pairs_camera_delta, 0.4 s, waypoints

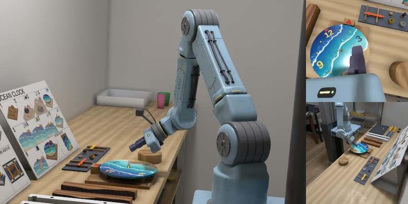R -66 154 1710, -84 53 8, -15 -38 91, 0. Base. Camera 534, 5 -99 -17

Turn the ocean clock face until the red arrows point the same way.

position x=-20 y=+20 z=+11 rotation rx=-12.6 ry=+4.4 rz=-4.7 | base forward=+0 left=-1 turn_left=+0.0
